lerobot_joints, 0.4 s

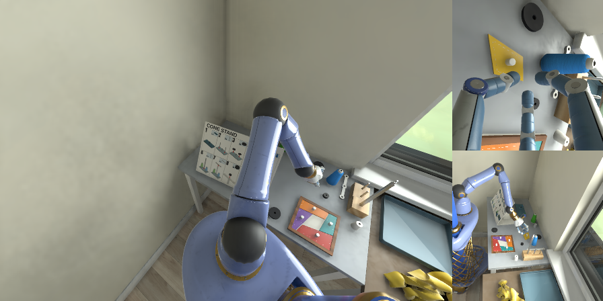R joints -130 -56 141 118 -17 -26 115, 79 -553 79, -12 -66 -74, -92 -21 33, 25, tips 0 -21 147, 17 10 146, -17 10 146. Torso joints 551. Base. Camera 1 103 823, 52 -41 -76, -62 -79 0
{"j1.pos": -130.2, "j2.pos": -55.7, "j3.pos": 141.3, "j4.pos": 118.2, "j5.pos": -17.4, "j6.pos": -25.6, "j7.pos": 115.1, "grip.pos": 17, "thumb_x.pos": 0.0, "thumb_y.pos": -20.7, "thumb_z.pos": 146.5, "index_x.pos": 17.4, "index_y.pos": 10.2, "index_z.pos": 146.2, "middle_x.pos": -17.4, "middle_y.pos": 10.2, "middle_z.pos": 146.5, "t1.pos": 551.3, "forward.pos": 0.0, "left.pos": 0.0, "turn_left.pos": 0.0}

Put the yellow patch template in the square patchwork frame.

{"j1.pos": -128.6, "j2.pos": -61.1, "j3.pos": 141.0, "j4.pos": 110.3, "j5.pos": -30.7, "j6.pos": -27.1, "j7.pos": 125.3, "grip.pos": 18, "thumb_x.pos": 0.0, "thumb_y.pos": -21.6, "thumb_z.pos": 146.4, "index_x.pos": 17.5, "index_y.pos": 10.2, "index_z.pos": 146.2, "middle_x.pos": -17.9, "middle_y.pos": 10.9, "middle_z.pos": 146.6, "t1.pos": 551.0, "forward.pos": -0.2, "left.pos": 0.0, "turn_left.pos": 0.0}
